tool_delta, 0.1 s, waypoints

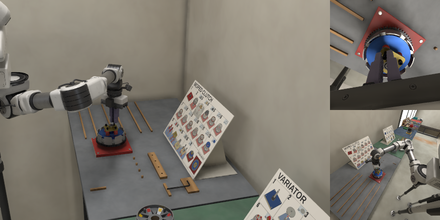R -206 778 1663, -3 100 2, 88 3 -48, 9. Base. Camera 903, 1 40 92, 100 -3 0

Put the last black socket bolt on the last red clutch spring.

R500500505500500500497 B500500500
